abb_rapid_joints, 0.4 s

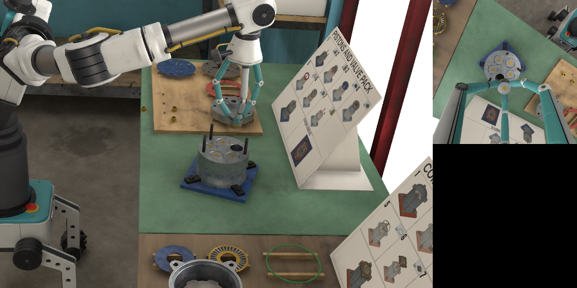R joints 151 56 -114 62 -75 111 95, 636 -453 169, -1 1 -100, 2 100 1, 26, tips 0 -20 199, 16 9 199, -18 10 200. Torso joints 121. Base. Camera 353 -1747 908, 16 83 -53, 99 -13 9
MoveAbsJ [151.2,56.2,-114.0,61.8,-75.2,110.8,94.6], vmax, fine, tool0;
g_MoveTo 25.8;
Set_thumb [0.0,-19.6,198.9];
Set_index [15.6,9.4,199.2];
Set_middle [-17.5,9.9,199.5];
Set_torso [121.0];
Set_base [0.0,0.0,0.0];

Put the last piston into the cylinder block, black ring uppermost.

MoveAbsJ [148.4,58.5,-114.7,64.2,-76.6,106.4,94.4], vmax, fine, tool0;
g_MoveTo 10.9;
Set_thumb [0.0,-12.6,196.9];
Set_index [6.6,3.4,196.2];
Set_middle [-6.5,2.9,195.5];
Set_base [0.1,0.2,0.0];
